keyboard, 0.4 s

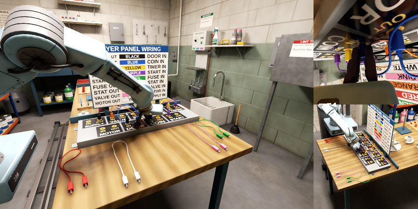R -43 307 654, 8 80 60, -99 0 13, 11. Base. Camera 358, 0 35 94, 100 -1 0

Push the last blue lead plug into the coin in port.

> r1 z15
